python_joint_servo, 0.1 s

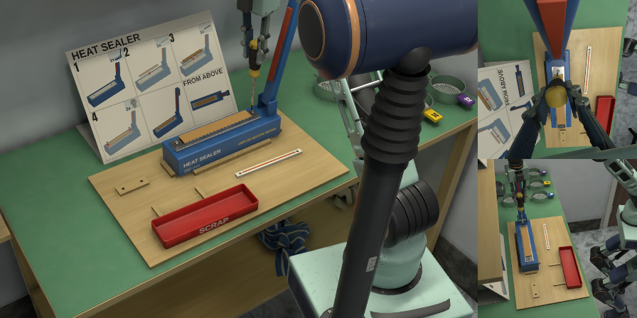R joints -12 38 -14 59 9 84 63, 626 49 1027, 0 0 -100, -89 -45 0, 31. Torso joints 274. Camera -561 508 1806, 70 -25 -66, -32 -95 2
arm.servo_j([-0.214, 0.667, -0.252, 1.027, 0.155, 1.466, 1.100])
arm.gripper.move(0.031)
torso.move(0.274)

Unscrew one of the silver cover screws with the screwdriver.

arm.servo_j([-0.268, 0.676, -0.354, 1.029, 0.211, 1.475, 1.585])
arm.gripper.move(0.000)
